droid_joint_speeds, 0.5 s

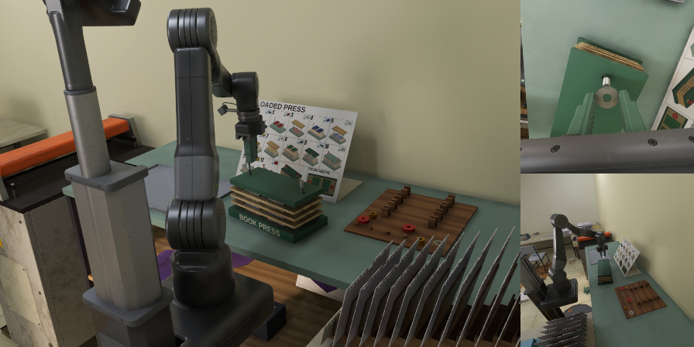R joints -30 29 86 0 65 105, 499 176 185, 0 0 -100, 97 26 -1, 29. Torso joints 477. Base. Camera -685 -765 760, 73 56 -39, 59 -81 -7

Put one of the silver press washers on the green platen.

[-0.03, 0.02, 0.01, 0.00, -0.04, 0.03, 1.00, 0.000, 0.000, 0.000, 0.000]
